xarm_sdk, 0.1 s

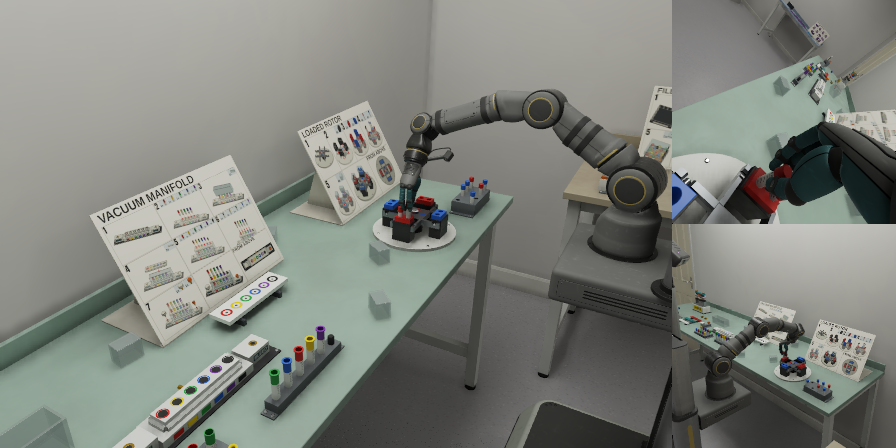R 573 75 912, 1 0 -100, -1 100 0, 6, tips 12 28 104, 20 46 104, 5 47 105. Base. Camera 2 1340 1523, 48 -76 -43, -85 -53 -1
arm.set_servo_cartesian([572.7, 75.1, 911.8, 179.8, 0.7, -179.6])
arm.set_gripper_position(61)
arm.move_thumb(12.4, 28.4, 104.1)
arm.move_index(20.0, 46.2, 104.4)
arm.move_middle(5.3, 47.2, 104.8)
base.move(0.0, 0.0, 0.0)

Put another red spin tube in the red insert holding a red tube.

arm.set_servo_cartesian([572.1, 74.8, 897.3, 179.8, 0.7, -179.5])
arm.set_gripper_position(0)
arm.move_thumb(12.1, 33.1, 103.0)
arm.move_index(19.5, 46.1, 104.6)
arm.move_middle(5.0, 43.2, 103.0)
base.move(0.0, -0.2, 0.0)
